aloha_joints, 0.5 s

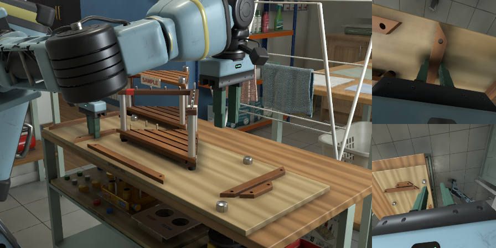R joints 126 74 -93 100 -83 101 92, 440 -456 269, 0 0 -100, -91 -41 0, 31. L joints 98 69 -108 131 67 -72 85, 327 297 28, 1 0 -100, -32 95 0, 25. Torso joints 463. Base. Camera 41 -1185 510, 38 88 -29, 92 -40 0
[1.708, 1.198, -1.883, 2.288, 1.168, -1.250, 1.488, 0.23, 2.194, 1.295, -1.630, 1.749, -1.451, 1.768, 1.614, 0.29, 0.463, 0.000, 0.000, 0.000]

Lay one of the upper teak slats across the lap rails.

[1.868, 1.204, -1.793, 2.345, 1.380, -1.398, 1.406, 0.00, 2.190, 1.294, -1.633, 1.747, -1.452, 1.765, 1.613, 0.29, 0.464, 0.000, 0.000, 0.000]
